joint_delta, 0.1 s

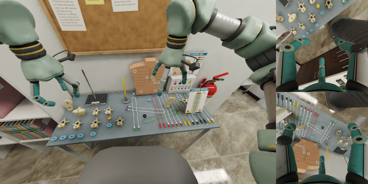R joints 110 32 -79 104 -117 134 118, 427 -140 1221, 0 1 -100, 0 100 1, 142, tips 0 -82 147, 71 41 147, -71 41 147. L joints 113 57 -78 120 -117 142 -75, 354 267 1224, 0 1 -100, 0 -100 -1, 75, tips 0 46 146, 39 -23 146, -39 -23 146. Torso joints 430. Base. Camera 99 -11 1471, 73 -1 -69, -2 -100 -1

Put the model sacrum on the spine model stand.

R500509503508502500499500 L500492506504504503513501t500500500i500500500m500500500 B518530455
